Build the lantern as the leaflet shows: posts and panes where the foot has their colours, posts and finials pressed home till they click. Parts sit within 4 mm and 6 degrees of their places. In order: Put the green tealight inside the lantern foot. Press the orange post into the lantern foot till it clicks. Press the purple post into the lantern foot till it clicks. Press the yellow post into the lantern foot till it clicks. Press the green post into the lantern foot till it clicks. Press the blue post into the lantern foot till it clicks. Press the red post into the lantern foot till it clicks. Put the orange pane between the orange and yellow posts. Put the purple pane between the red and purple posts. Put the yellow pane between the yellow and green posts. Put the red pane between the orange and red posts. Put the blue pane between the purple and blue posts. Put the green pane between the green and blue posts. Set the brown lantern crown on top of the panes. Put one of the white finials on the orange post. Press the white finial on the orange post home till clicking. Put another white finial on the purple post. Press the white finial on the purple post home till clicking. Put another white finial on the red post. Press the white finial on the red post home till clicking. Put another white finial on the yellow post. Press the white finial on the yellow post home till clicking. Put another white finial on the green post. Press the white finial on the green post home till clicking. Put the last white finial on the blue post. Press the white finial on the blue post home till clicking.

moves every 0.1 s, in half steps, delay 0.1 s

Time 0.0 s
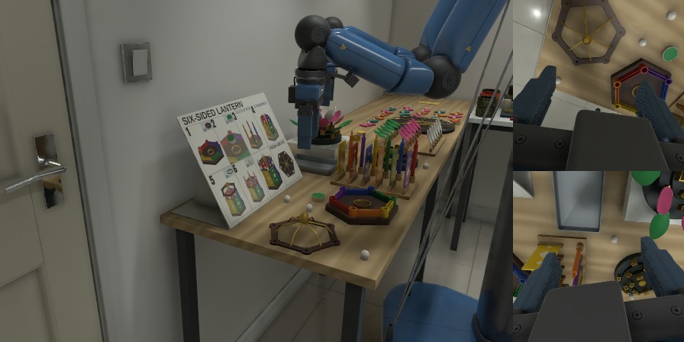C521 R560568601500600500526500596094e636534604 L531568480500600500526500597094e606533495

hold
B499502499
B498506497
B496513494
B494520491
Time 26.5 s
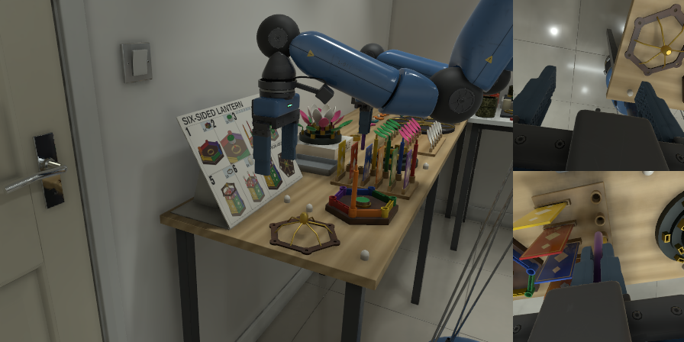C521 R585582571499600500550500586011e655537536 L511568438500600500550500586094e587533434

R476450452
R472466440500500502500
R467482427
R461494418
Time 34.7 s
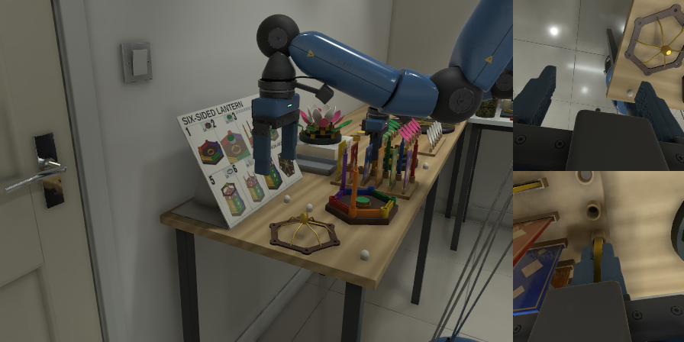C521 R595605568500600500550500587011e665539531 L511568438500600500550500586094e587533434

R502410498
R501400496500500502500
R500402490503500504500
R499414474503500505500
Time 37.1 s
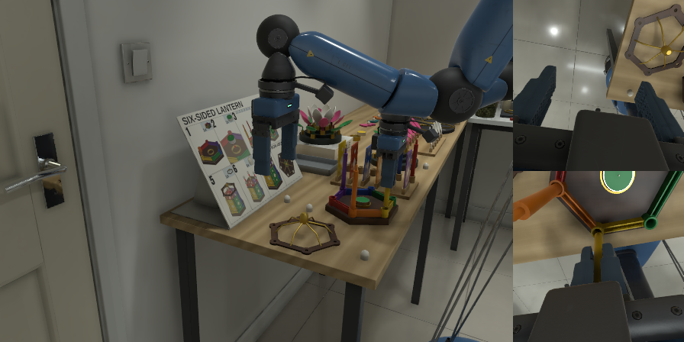C521 R582598490501600500550499587011e657538517 L511568438500600500550500586094e587533434

hold
R500502500
R498508500
R498518498
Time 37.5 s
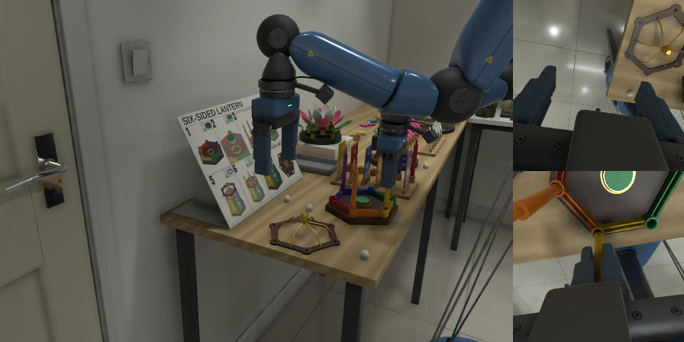C521 R582599490501600500550499587011e657538517 L511568438500600500550500586094e587533434

R498524498500500502500
R500528500
R500528500
R500528500
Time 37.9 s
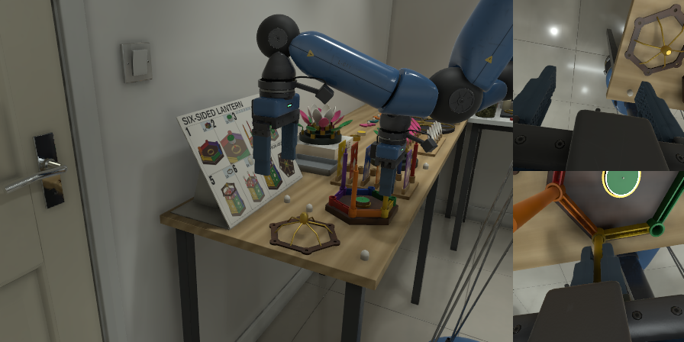C521 R582604490500600501550500587011e657538517 L511568438500600500550500586094e587533434

R500526500
R500532500
R500534502
hold
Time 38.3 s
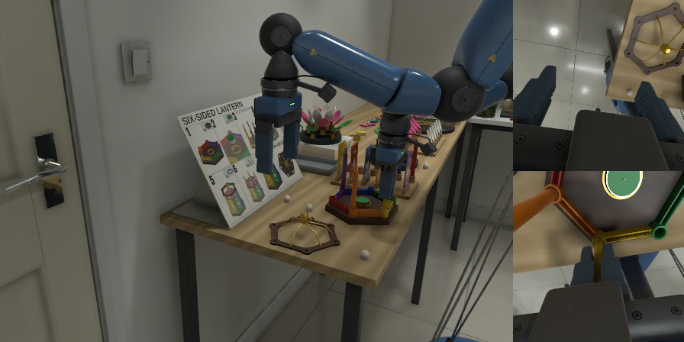C521 R582606490499600501550500587011e656537517 L512567439500600500550500586094e587533434

hold
R502532502500500500519
R502532502498500500500
hold
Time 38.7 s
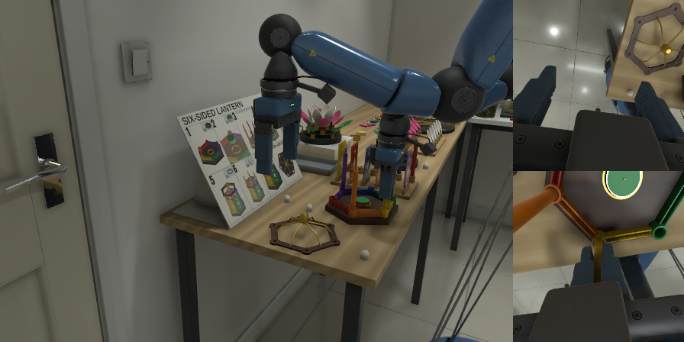C521 R582606490500600501550500587011e656537517 L512567438500600500550500586094e587533434

hold
hold
R505532503
R505524503
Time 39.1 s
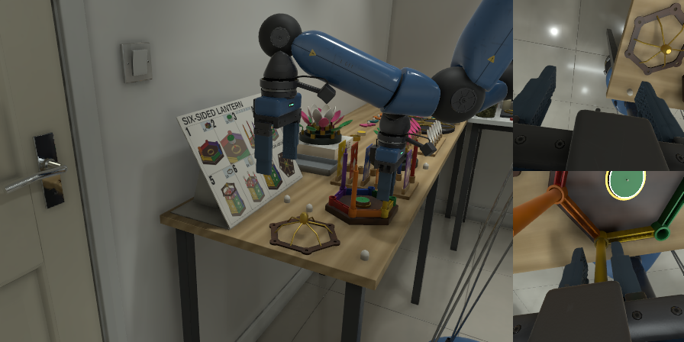C521 R581606490498600500550501587030e656538517 L512567438500600500550500586094e587533434

R507510503
R505480503
R500440502
R498408500
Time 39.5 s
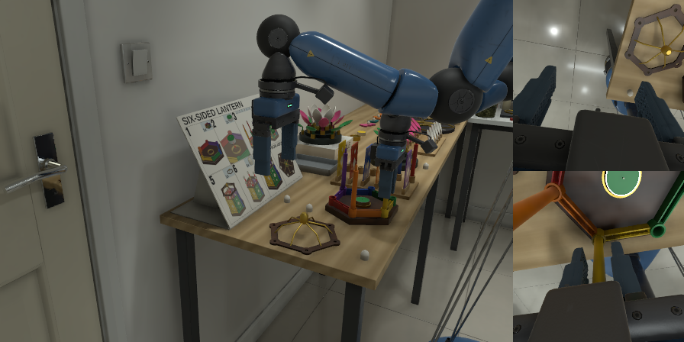C521 R582602490500600500550500587030e657538517 L511568438500600500550500586094e587533434

R504402501
R509412513
R510430529
R515452552
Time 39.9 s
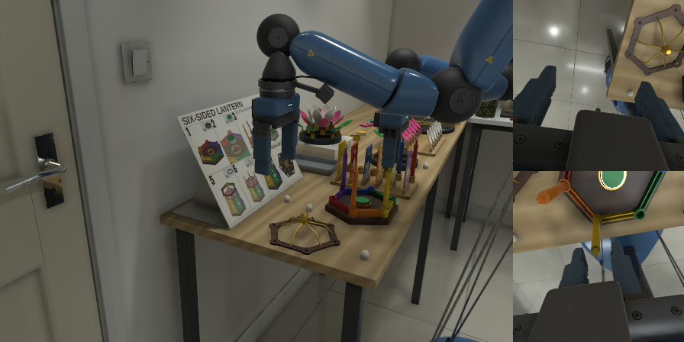C521 R583583492499600500550501587030e657538517 L511567438500600500550500586094e587533434

R519474574
R526492589
R530502596
R530506600
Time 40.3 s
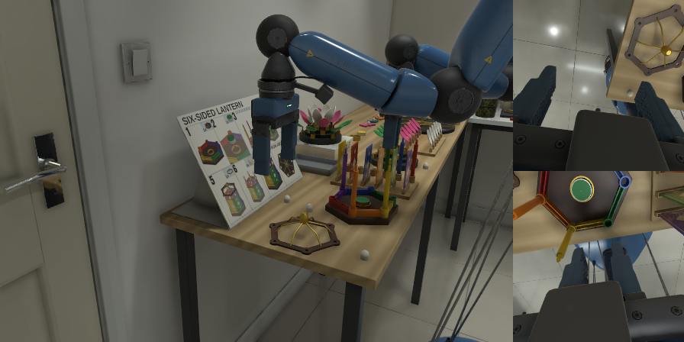C521 R587578509500600499550501587030e663539521 L511568438500600500550500586094e587533434

R530508600502500500500
R530510600
R528510600
R528510600
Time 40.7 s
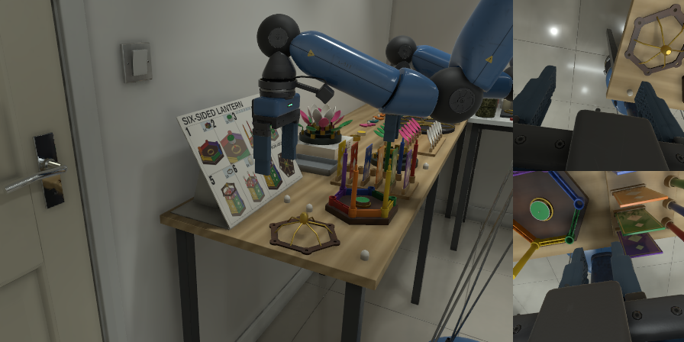C521 R594580533500600499550501587030e672540525 L511568438500600500550500586094e587533434

R528510600
R528510598
R528508596
R525508581
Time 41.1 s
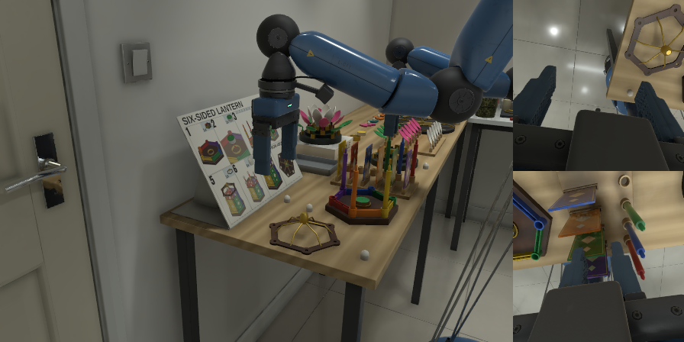C521 R600582552500600499550501587030e674540526 L511568438500600500550500586094e587533434

R516504558
R509502533
hold
R500500502
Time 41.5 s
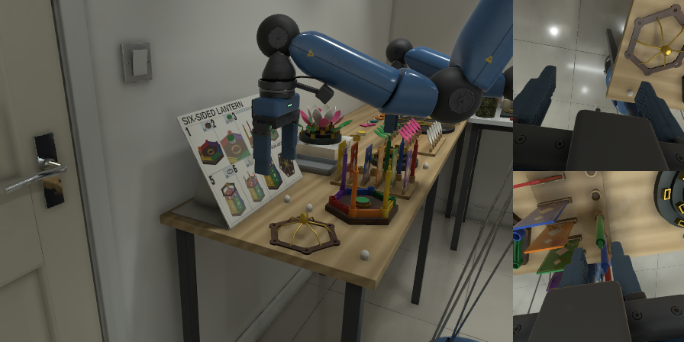C521 R603582563500600500550500587030e673540527 L511568438500600500550500586094e587533434

hold
hold
R500514502
R502530502
R502554502
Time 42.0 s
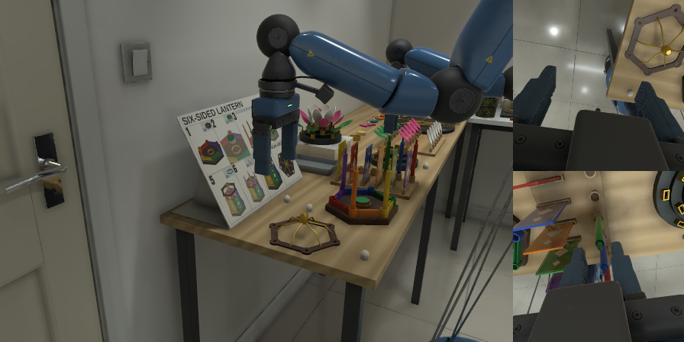C521 R603585563500600500550500587030e673540527 L511568438500600500550500586094e587533434

R500572500
R500580500
R500574500
R502554500
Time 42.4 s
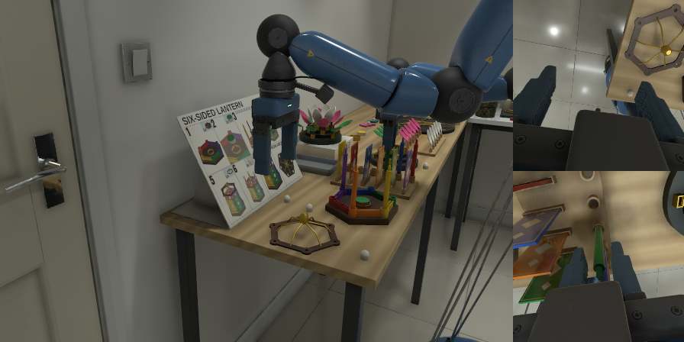C521 R603598563500600500550500587030e674540526 L511568438500600500550500586094e587533434

R502532500
R500514500
R500504500
hold
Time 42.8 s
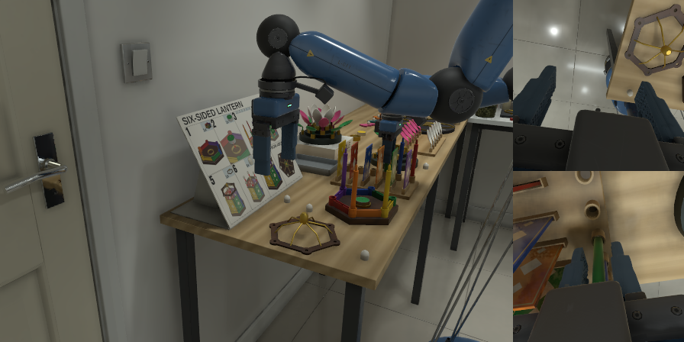C521 R603607563500600500550500587030e674540526 L511568438500600500550500586094e587533434

R502500500500500500470
R500498500
hold
hold
hold
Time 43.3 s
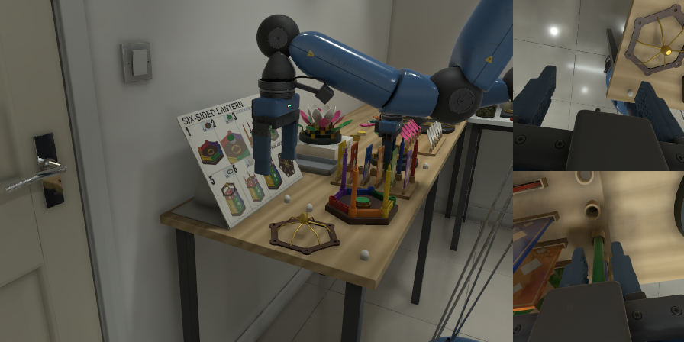C521 R603606563500600500550500587023e674540526 L511568438500600500550500586094e587533434

hold
hold
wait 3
R500484500
R500466500
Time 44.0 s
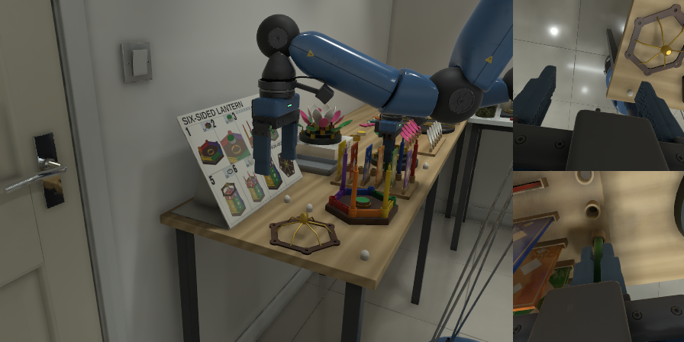C521 R603606563500600500550500587011e674540526 L511568438500600500550500586094e587533434

R500438500
R500414498
R501404496
R500406492503500504500
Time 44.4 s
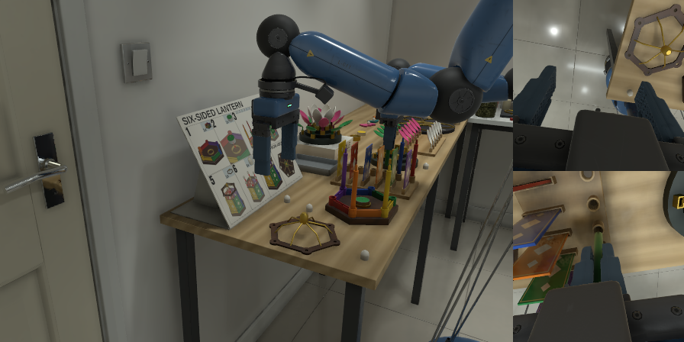C521 R603591563499600500550500587011e674540526 L511568438500600500550500586094e587533434

R500414480504500507500
R499428464504500509500
R495446444502500508500
R488464429
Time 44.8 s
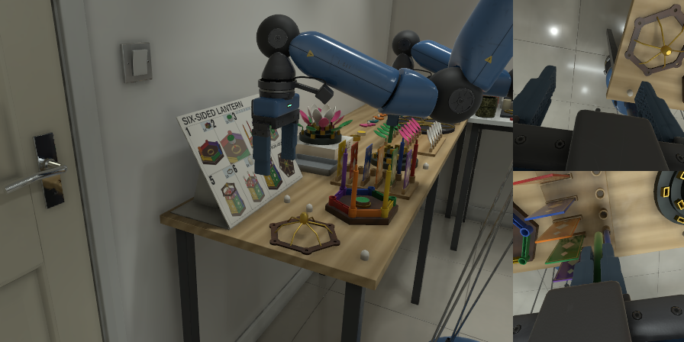C521 R603575559495600503550500586011e676541525 L511568438500600500550500586094e587533434

R483484418498500502500
R481502408496500501500
R481516404496500499500
R478524402495500497500
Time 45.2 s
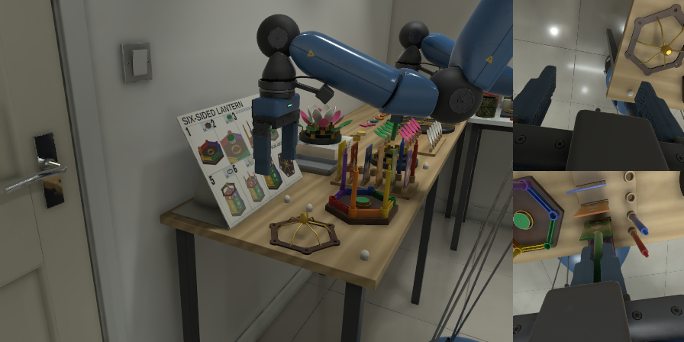C521 R600571541492600503550502586011e678541525 L511568438500600500550500586094e587533434

R477534405496500493500
R477542409498500490500
R477552419498500492500
R482562430
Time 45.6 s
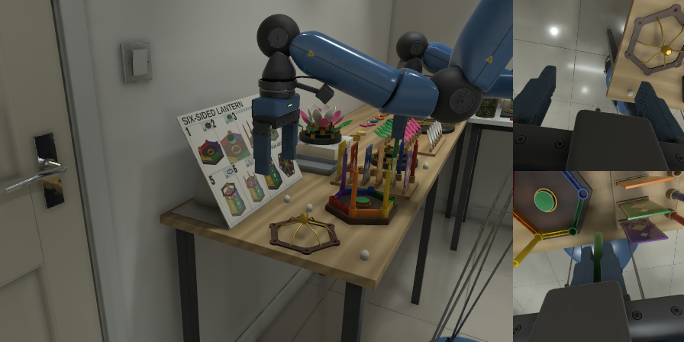C521 R595579518498600501550500586011e672540524 L511568438500600500550500586094e587533434

R487568447498500498500
R495570464
R498560480
R498542492
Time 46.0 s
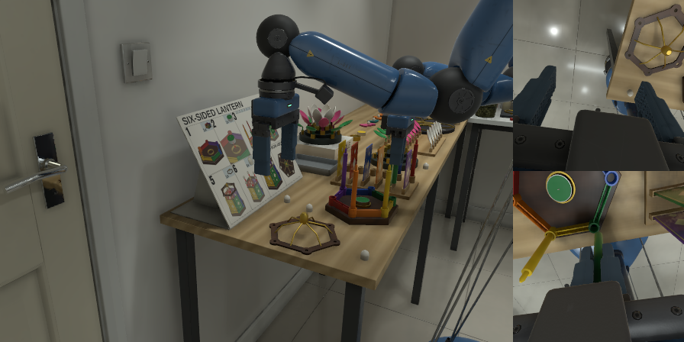C521 R592592509500600501550499586011e671540523 L511568438500600500550500586094e587533434

R500520498
R500506500
hold
hold
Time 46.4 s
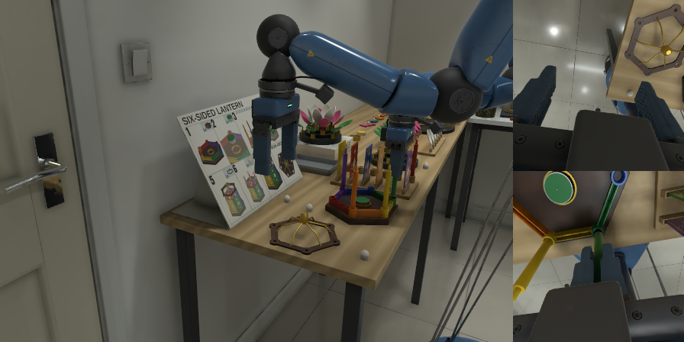C521 R592598508500600500550500586011e671540523 L511568438500600500550500586094e587533434

R500510498
R500520498
R500526500
R500526500
